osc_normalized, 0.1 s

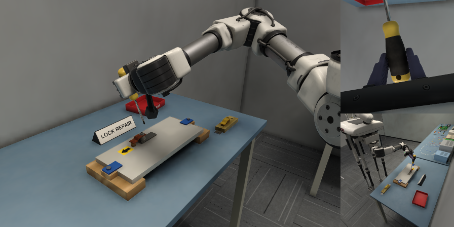R 739 167 244, 91 -24 -34, 13 94 -31, 32. Base. Camera 163 506 459, 68 -59 -43, -65 -76 1

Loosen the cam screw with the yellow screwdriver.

[0.000, 0.000, 0.000, 0.000, 0.000, 0.000, 1.00, 0.000, 0.000, 0.000]
